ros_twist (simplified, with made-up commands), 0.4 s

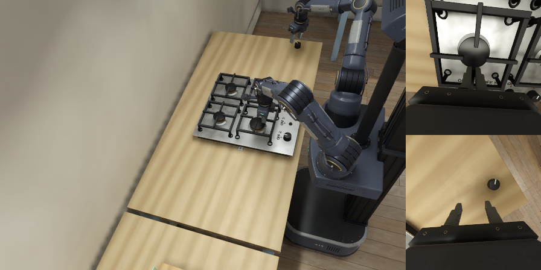R 357 -625 937, 9 -6 -99, -57 -82 -1, 52. L 401 -6 934, -1 -1 -100, -1 -100 1, 8. Base. Camera 220 990 2180, 28 -54 -80, -94 -32 -12

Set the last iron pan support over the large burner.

right_twist: {linear: {x: -0.021, y: -0.164, z: -0.082}, angular: {x: 0.12, y: 0.15, z: -0.35}}
right_gripper: {position: 0.052}
left_twist: {linear: {x: 0.000, y: 0.000, z: 0.000}, angular: {x: 0.00, y: 0.00, z: 0.00}}
left_gripper: {position: 0.000}
cmd_vel: {linear: {x: 0.000, y: 0.000}, angular: {z: 0.000}}
